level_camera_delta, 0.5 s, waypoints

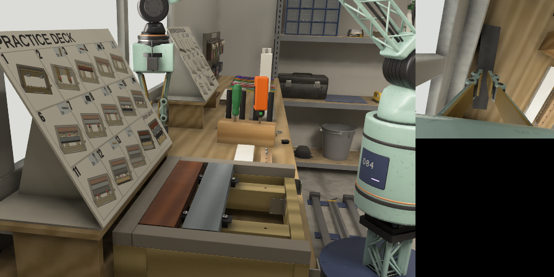R -150 300 1170, 2 100 1, 100 -2 4, 15. Base. Camera 388, 1 28 96, 100 -3 0

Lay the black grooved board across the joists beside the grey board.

R507524501499500502500 B500500500
